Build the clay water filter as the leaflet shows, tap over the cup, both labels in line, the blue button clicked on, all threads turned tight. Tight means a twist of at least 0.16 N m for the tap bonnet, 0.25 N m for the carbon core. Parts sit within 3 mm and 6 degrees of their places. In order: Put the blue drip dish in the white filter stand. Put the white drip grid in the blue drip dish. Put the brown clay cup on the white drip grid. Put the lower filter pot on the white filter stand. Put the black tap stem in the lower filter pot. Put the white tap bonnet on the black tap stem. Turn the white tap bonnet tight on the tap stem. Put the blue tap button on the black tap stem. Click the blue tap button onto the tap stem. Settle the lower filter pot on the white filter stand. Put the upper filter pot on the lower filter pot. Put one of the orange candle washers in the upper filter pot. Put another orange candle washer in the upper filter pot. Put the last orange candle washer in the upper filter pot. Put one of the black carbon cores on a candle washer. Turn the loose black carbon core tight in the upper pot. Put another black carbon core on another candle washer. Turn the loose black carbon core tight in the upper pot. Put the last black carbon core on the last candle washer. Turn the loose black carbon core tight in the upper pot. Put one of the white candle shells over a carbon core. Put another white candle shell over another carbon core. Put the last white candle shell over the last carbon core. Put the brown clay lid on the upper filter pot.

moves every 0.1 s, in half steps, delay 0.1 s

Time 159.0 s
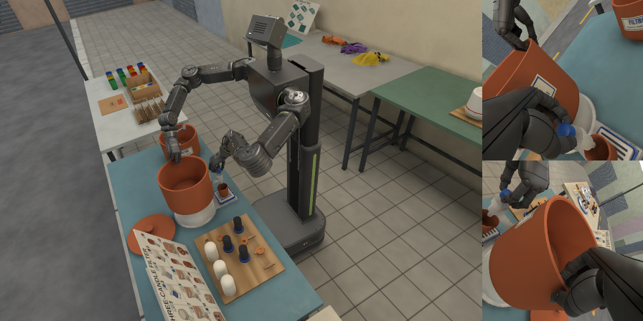C541 R397718506474596486547500412000t513531603i519544605m505543605r492534548l482534544e419656599 L446735504500600499599500513015t513475604i520448605m505445605r491464547l482465543e494667439

L502500501
hold
hold
hold
L503500499500498500500t500494498m500505498
L503498499t500498500i500501500m500502500
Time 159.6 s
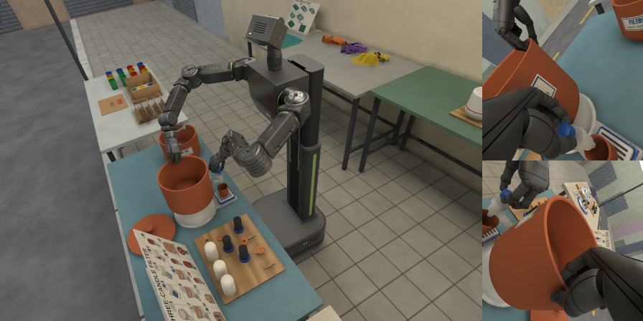C541 R397718506474596486547500412000t513531603i519544605m505543605r492534548l482534544e419656599 L446735504500600499599500513015t513475604i520448605m505445605r491464547l482465543e494667439

L502492497t500501500i500499500m500499500
L503486495502500501500t500501500i500498500
L503478495t500502500i500497500m500498500
L502474497t500499500i500503500m501501500r500502508l501502507
L501478498t501489497i499505499m500506498
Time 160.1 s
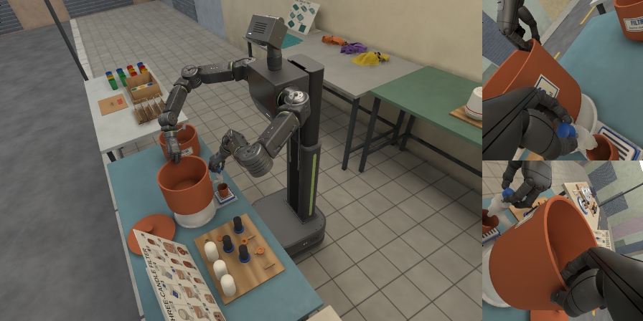C541 R397718506474596486547500412000t513531603i519544605m505543605r492534548l482534544e419656599 L446733503500600500599500514019t513477604i520447605m505443606r491464547l482465543e495666438

L502484501t504467486i497516494m500517493r500501505l500501504
L502492501t507454468i496524487m499525486r500499498l500499499
Lt508453464i496526485m499527484r500500498l500500498
R502500501 Lt508454464i496527485m499528483r500500498l501500498
L502502501t507457466i496523487m500530482r500500498l501500498
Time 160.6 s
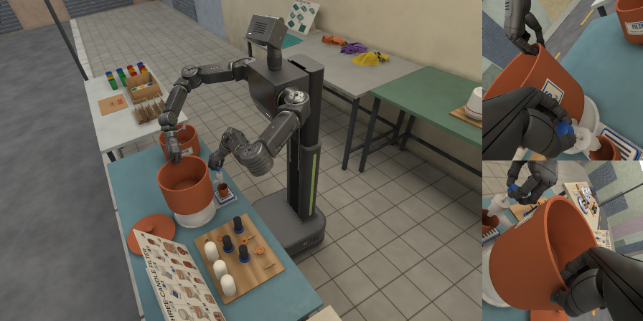C541 R397718506474596486547500412000t513531603i519544605m505543605r492534548l482534544e419656599 L446730503500600500599500514009t514469603i519452604m504444605r491465552l482466547e496664438

R500502500 L502506501t506478483i496517491m500509496
R500504500 L502510501t499521511i501492504m501485512r500501504l500501504
R499506502 L502508501t499522511i501491505m501486510r500500502l500500502
Lt499520510i501493504m501487509r500500502l500500502
Rt508545463i494475484m497474479r500501499l500501499 Lm501488508r500500502l500500501
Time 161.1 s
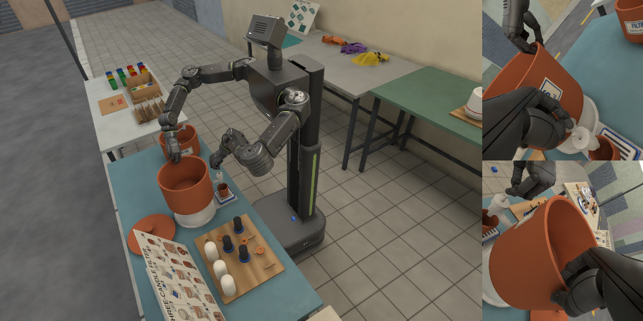C541 R397718506474596486547500412000t513531603i519544604m505543605r492534548l482534544e419656599 L446731503500600500599500514000t514452597i520455604m504464598r492466553l482467548e495665438

R500500500500500500500 Li500497501m501488507r500500502
hold
Lr500500501l500500501
Rr499501499 Lt498518506
Lt498518505
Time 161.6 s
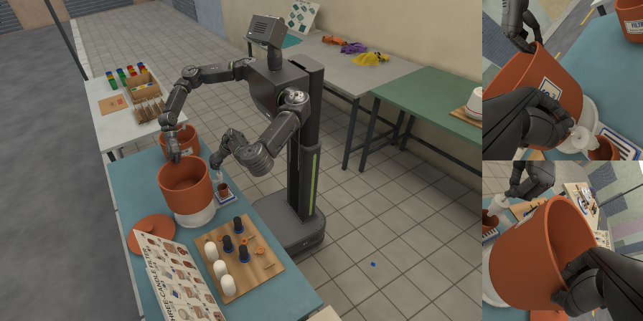C541 R397718506474596485547499412000t513531603i519544605m505543605r492535547l482535543e419656599 L446732503500600500599500514000t514453598i521453605m504463600r492466555l482467550e495666438

Li500497501
hold
hold
hold
hold
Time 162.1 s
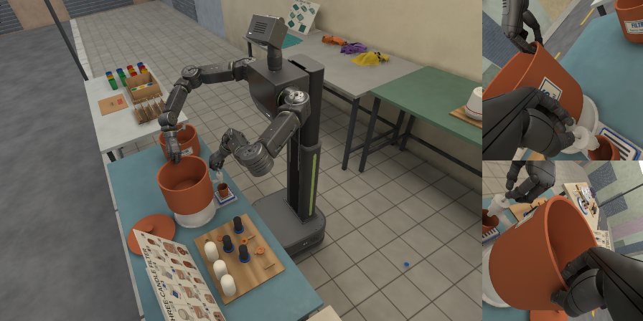C541 R397718506474596485547499412000t513531603i519544605m505543605r491536547l482535543e419656599 L446732503500600500599500514007t512471603i521450606m505451605r492466556l482467550e495665438

Lt500500501i500501500
Lt500499501i499501499
hold
hold
hold
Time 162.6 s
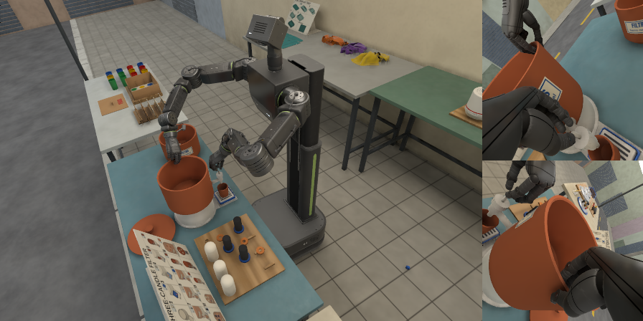C541 R397718506474596485547499412000t513531603i519544605m505543605r491536547l482535543e419656599 L446732503500600500599500514006t512471604i520452605m505451605r492466556l482467550e495665438

hold
hold
hold
L512476484500498500500t500501500i500499500m500499500
L525458464500496500500t500503500i500497500m500497500
L542460432500492500500t500509500i500491500m500491500
